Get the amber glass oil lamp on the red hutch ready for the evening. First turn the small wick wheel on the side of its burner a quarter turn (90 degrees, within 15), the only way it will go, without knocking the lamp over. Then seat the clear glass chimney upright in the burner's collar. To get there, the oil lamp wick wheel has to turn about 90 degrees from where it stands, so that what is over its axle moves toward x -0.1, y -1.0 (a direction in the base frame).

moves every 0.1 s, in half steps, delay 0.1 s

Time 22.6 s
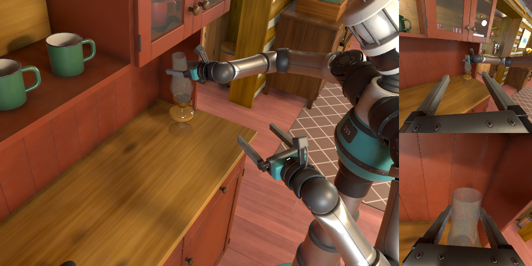C537 R489665567430532564564487576065e587648564 L544636436458507590589482543080e616679369

R503502495494474502500
R504504499492486502500
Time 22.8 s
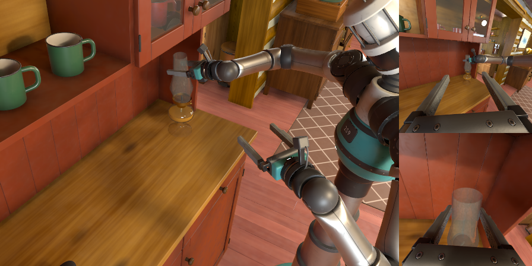C537 R489665566424532557557489582065e592645568 L544636436458507590589482543080e616679369

R506504507493500504500
hold
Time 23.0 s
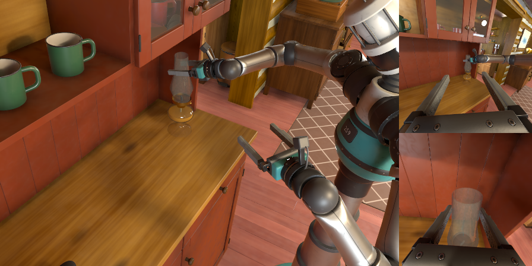C537 R490665567423532555556492583065e593644569 L544636436458507590589482543080e616679369

R502504501498504501500
R501504502
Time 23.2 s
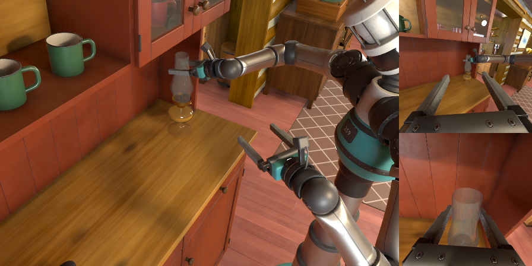C537 R490665567423532556557493582065e593644569 L544636436458507590589482543080e616679369

hold
hold
R498502501499500498500
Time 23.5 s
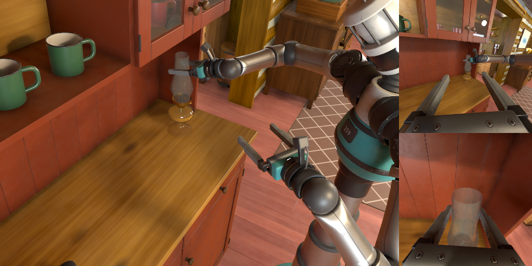C537 R490665567424532556557493582065e593644569 L544636436458507590589482543080e616679369

R496500499501500498500
R498498499502504499500
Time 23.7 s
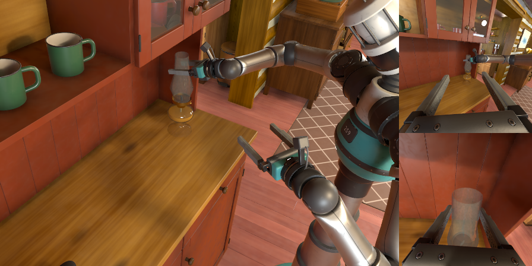C537 R490665567424533556557492582065e593645568 L544636436458507590589482543080e616679369

R500498500502508499500
R499498502500512500500
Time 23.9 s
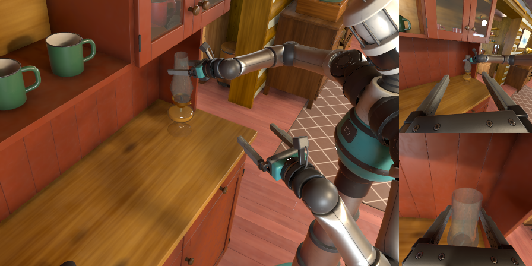C537 R489665567425533557558491581065e592645568 L544636436458507590589482543080e616679369

R499500502500510500500
R499500498501500502500
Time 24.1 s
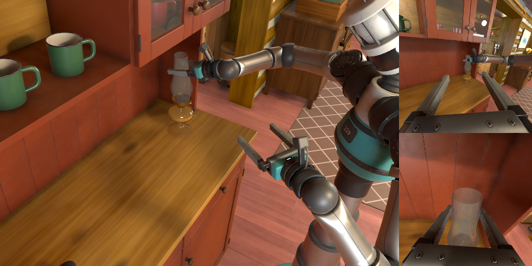C537 R489665567428533561562491578065e589647566 L544636436458507590589482543080e616679369

R499500496499488502500
R498500494499482502500
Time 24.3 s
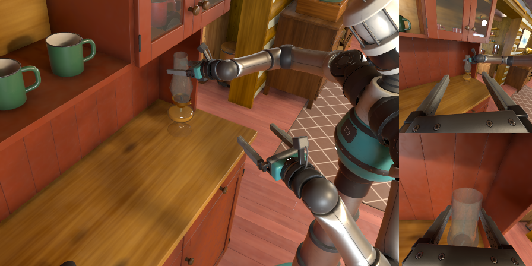C537 R489665567427532560561491579065e591646567 L544636436458507590589482543080e616679369

R498500494498484501500
R501502498498496501500
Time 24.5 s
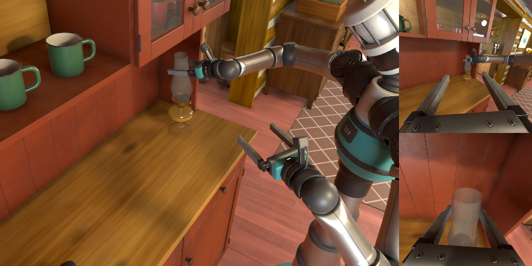C537 R489665567423532555555492583065e593644569 L544636436458507590589482543080e616679369

R503502503496508501500
R503504505495510503500
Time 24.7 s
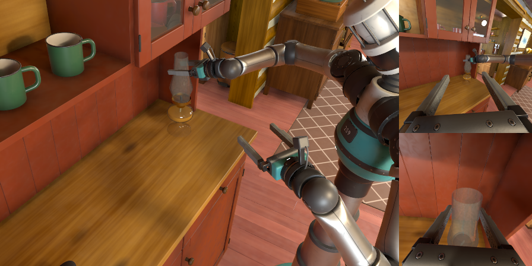C537 R489665567422532554555492583065e593644569 L544636436458507590589482543080e616679369

hold
R502502501
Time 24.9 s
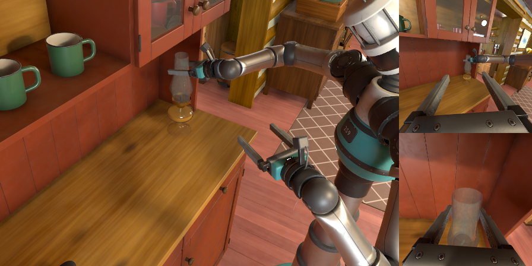C537 R490665567424532557558494581065e593645568 L544636436458507590589482543080e616679369

R500500500498500501500
hold
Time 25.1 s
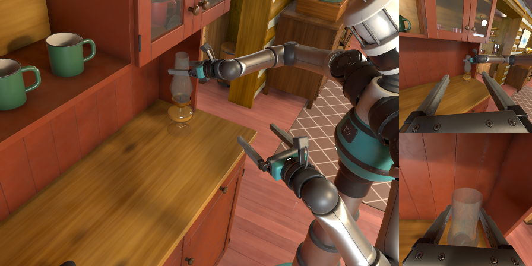C537 R490665567424532557558495581065e593645568 L544636436458507590589482543080e616679369

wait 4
R501500498
hold
hold
hold
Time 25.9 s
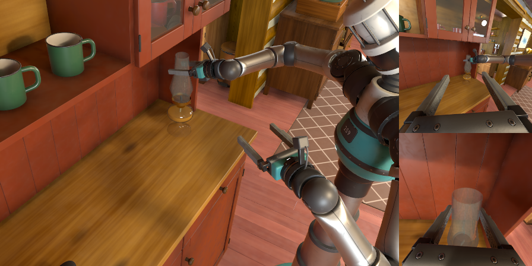C537 R490665567424532557558495581065e593645568 L544636436458507590589482543080e616679369

R502504501496500501500
R503506505493500504500
R506506507491500505500
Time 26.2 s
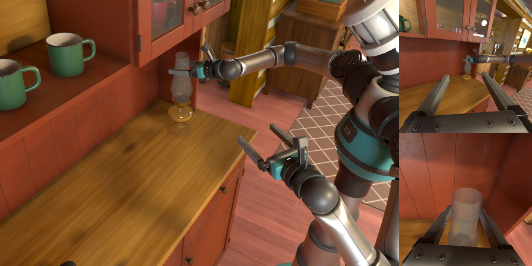C537 R490666568424532556558496581065e594644569 L544636436458507590589482543080e616679369

R505504505493500504500
R503506503494500502500
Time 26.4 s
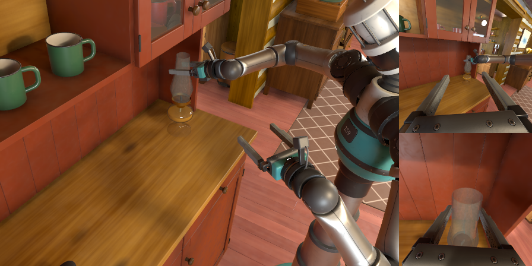C537 R491666568423532555558499581065e595644570 L544636436458507590589482543080e616679369

R501508502496500501500
R501510502
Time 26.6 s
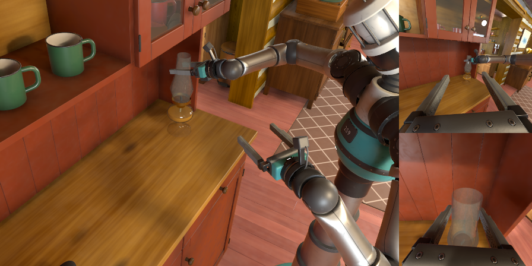C537 R491667569423532555558501581065e595643570 L544636436458507590589482543080e616679369

R500512500
hold
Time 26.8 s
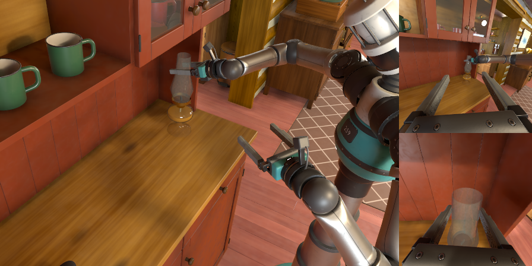C537 R491667569423532555558502581065e595643570 L544636435458507590589482543080e616679369

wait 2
R502508499
R502502499498500499515
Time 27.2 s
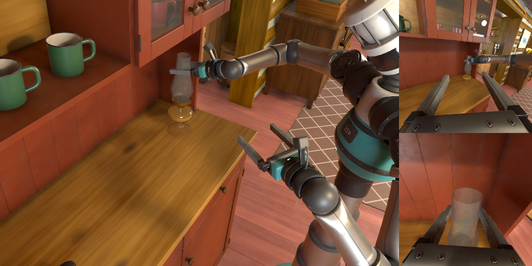C537 R491667569423532555558502581065e595643570 L544636435458507590589482543080e616679369

hold
hold
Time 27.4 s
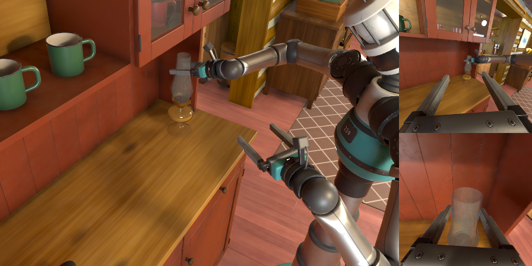C537 R491667569423533554558502581076e596643570 L544636436458507590589482543080e616679369

hold
R502498499
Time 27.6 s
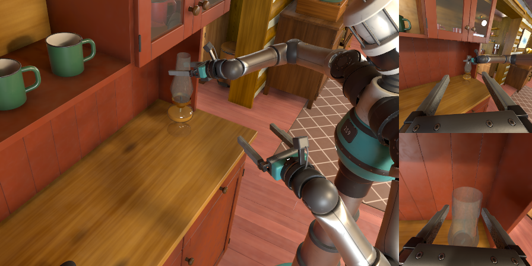C537 R491667569423533554558502581080e596643570 L544636436458507590589482543080e616679369

R514496490
R528492480
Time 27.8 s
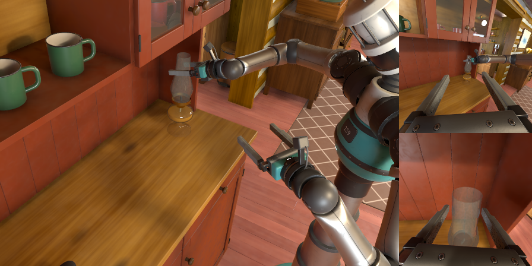C537 R492667569423533554558502581080e596643570 L544636436458507590589482543080e616679369

R540490473
R550488470
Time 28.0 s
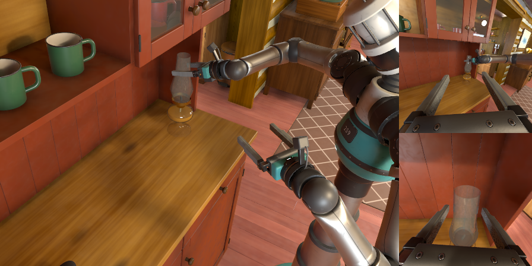C537 R497665565423533554558502581080e598641572 L544636436458507590589482543080e616679369

R556488470
R563488473
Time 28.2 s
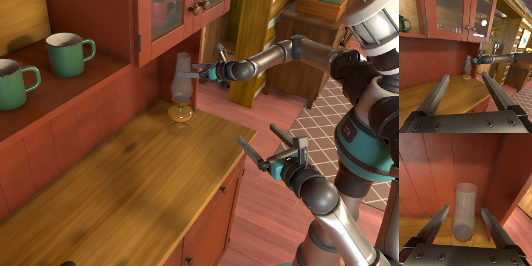C537 R503664562423533554558502581080e600638573 L544636436458507590589482543080e616679369

R571490479
R574492484
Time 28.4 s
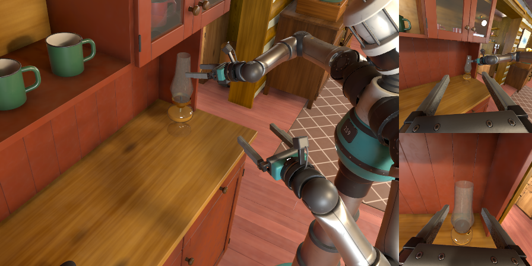C537 R510663559423532554558502581080e603634575 L544636436458507590589482543080e616679369

R561494490
R542496495
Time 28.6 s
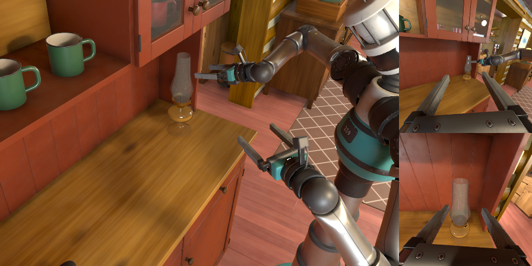C537 R517662558422532554558502582080e607629576 L544636436458507590589482543080e616679369

R520498499
hold
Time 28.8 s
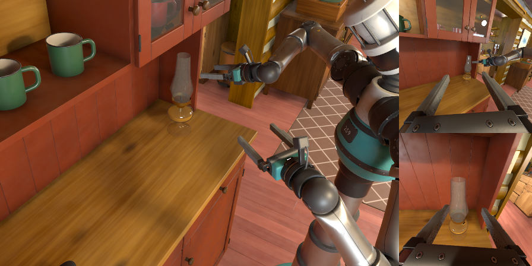C537 R520662558422532554558502582080e608627576 L544636436458507590589482543080e616679369

R500502500
hold
